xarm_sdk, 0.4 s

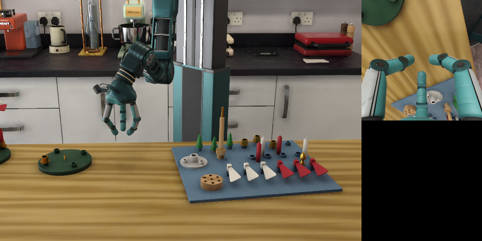R 435 163 99, 2 1 -100, -98 20 -2, 31, tips 0 -24 152, 21 12 152, -21 12 152. Base. Camera 1215 1168 600, -68 -65 -35, -69 72 1
arm.set_servo_cartesian([434.7, 162.9, 98.9, -179.1, 0.5, -101.5])
arm.set_gripper_position(180)
arm.move_thumb(0.0, -24.2, 151.9)
arm.move_index(20.7, 11.9, 152.3)
arm.move_middle(-20.6, 11.9, 152.3)
base.move(0.0, 0.0, 0.0)

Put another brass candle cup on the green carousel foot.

arm.set_servo_cartesian([346.5, 216.7, 101.5, -179.2, 0.5, -94.2])
arm.set_gripper_position(181)
arm.move_thumb(0.0, -23.4, 151.9)
arm.move_index(20.7, 12.1, 152.3)
arm.move_middle(-20.6, 12.0, 152.2)
